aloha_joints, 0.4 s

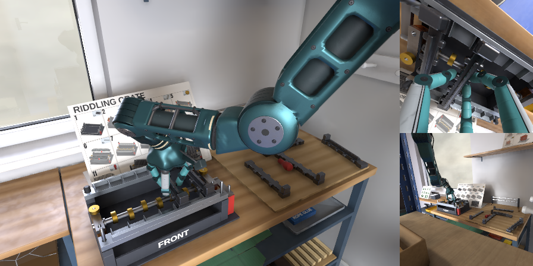R joints -59 23 67 -38 -109 -54, 363 310 115, 16 4 -99, -34 94 -2, 24, tips 0 -31 153, 13 8 149, -13 8 149. Torso joints 840. Base. Camera -205 324 562, 87 -15 -46, -18 -98 -1
[-1.028, 0.406, 1.171, -0.672, -1.898, -0.944, 0.17, 0.000, -0.031, 0.153, 0.013, 0.008, 0.149, -0.013, 0.008, 0.149, 0.840, 0.000, 0.000, 0.000]

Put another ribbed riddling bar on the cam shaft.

[-1.030, 0.410, 1.132, -0.667, -1.870, -0.919, 0.07, 0.000, 0.004, 0.134, 0.004, -0.010, 0.141, -0.005, -0.012, 0.139, 0.840, 0.000, 0.000, 0.000]
